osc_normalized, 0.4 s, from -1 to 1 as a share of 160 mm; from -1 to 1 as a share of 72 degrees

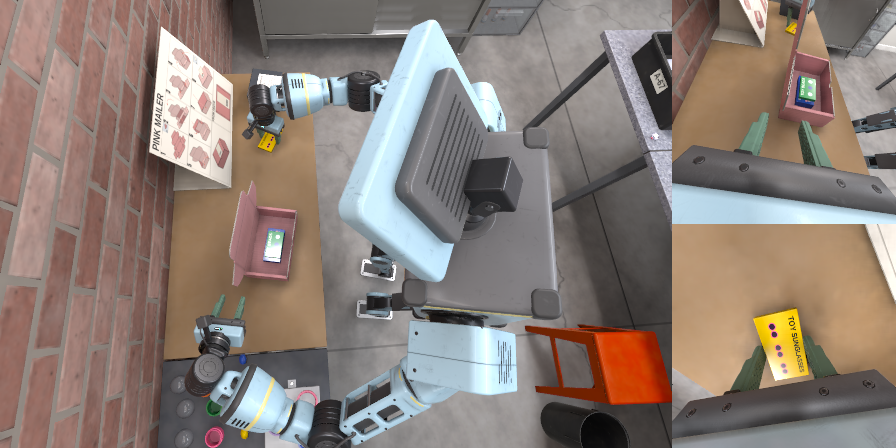R 559 -392 16, 0 -1 -100, 97 -26 0, 53. L 540 190 152, 2 -80 -60, -100 -2 0, 43. Base. Camera 309 223 1092, -2 -29 -96, -99 -12 6

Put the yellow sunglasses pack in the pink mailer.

[-0.002, 0.003, 0.136, 0.000, 0.000, 0.000, 0.14, 0.000, 0.000, 0.000, 0.000, 0.000, 0.000, 0.22, 0.000, 0.000, 0.000]
